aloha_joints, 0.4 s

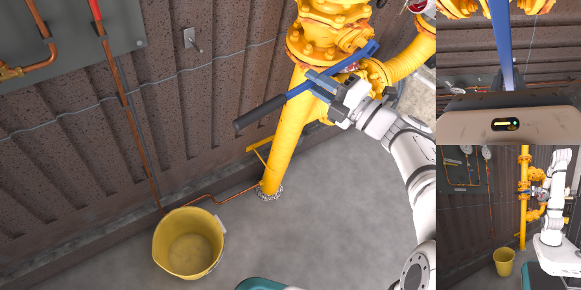R joints 95 0 123 -80 -68 143, 221 -474 1032, 87 -48 -6, -8 -2 -100, 22. Torso joints 244. Camera 284 79 1568, 13 -52 -84, -96 -28 2
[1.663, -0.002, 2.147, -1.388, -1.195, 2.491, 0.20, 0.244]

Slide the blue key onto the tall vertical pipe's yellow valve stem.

[1.600, 0.015, 2.136, -1.302, -1.110, 2.460, 0.00, 0.244]
